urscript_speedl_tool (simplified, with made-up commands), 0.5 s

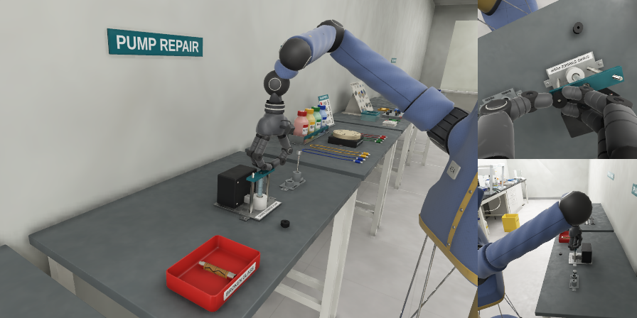R 114 343 971, 0 100 0, -85 0 -53, 12, tips 0 -18 157, 15 17 159, -15 17 160. Camera 1289, 1 31 95, 100 -4 0

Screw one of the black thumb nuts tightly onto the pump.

speedl(in_tool([0.002, 0.000, -0.005, 0.01, 0.01, 0.58]), a=5)
rq_move(213)
set_thumb([0.000, -0.030, 0.010])
set_index([0.000, 0.028, 0.007])
set_middle([0.000, 0.029, 0.007])
